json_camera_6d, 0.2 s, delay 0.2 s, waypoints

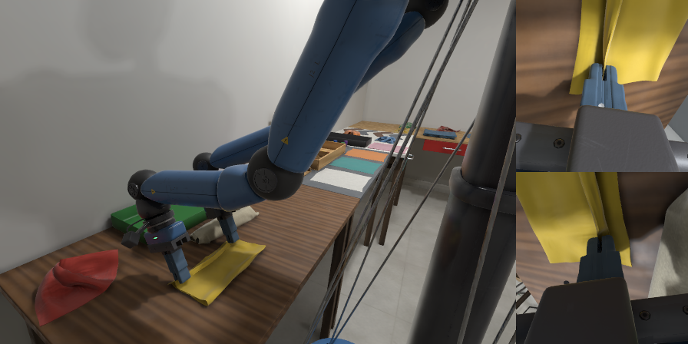R -74 191 786, 33 94 7, -77 23 59, 2. L -176 240 624, 35 94 6, 77 -25 -59, 2. Base. Camera 456, 4 -95 -32
{"right": {"position": [-0.074, 0.191, 0.786], "rotation": [-0.537, 0.247, -0.806, -0.774, 0.234, 0.588], "gripper": 0.002}, "left": {"position": [-0.176, 0.240, 0.624], "rotation": [0.534, -0.248, 0.808, 0.770, -0.252, -0.586], "gripper": 0.002}, "base": [0.000, 0.000, 0.000]}

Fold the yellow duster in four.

{"right": {"position": [-0.074, 0.189, 0.785], "rotation": [-0.533, 0.249, -0.809, -0.778, 0.231, 0.584], "gripper": 0.018}, "left": {"position": [-0.176, 0.239, 0.623], "rotation": [0.534, -0.248, 0.808, 0.770, -0.253, -0.586], "gripper": 0.018}, "base": [0.001, 0.000, 0.000]}
